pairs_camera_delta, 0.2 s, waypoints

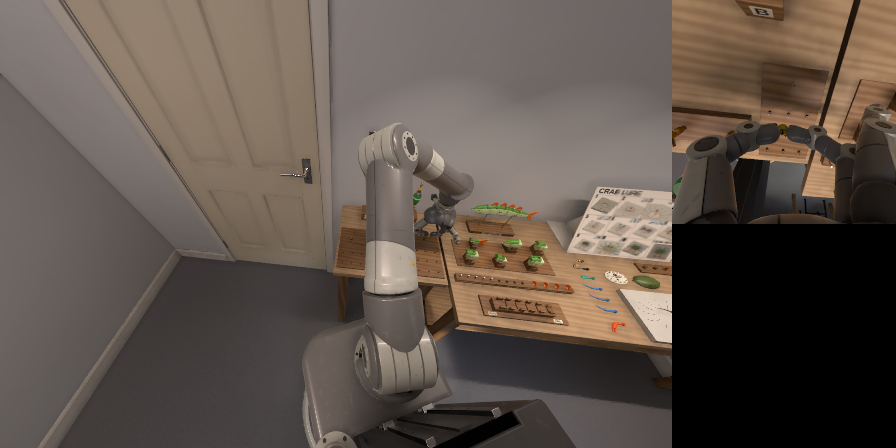R 397 48 957, 0 63 77, 100 4 -4, 7, tips 0 -17 157, 30 111 168, 0 13 159, -30 110 168. Camera 871, 0 -64 -77

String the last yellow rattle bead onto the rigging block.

position x=-8 y=-18 z=-26 rotation rx=-0.5 ry=-2.3 rz=-2.0 grip=-3 thumb thumb_x=+0 thumb_y=+1 thumb_z=-1 index index_x=+0 index_y=+6 index_z=-5 middle middle_x=+0 middle_y=-2 middle_z=-1 ring ring_x=+0 ring_y=+0 ring_z=+0
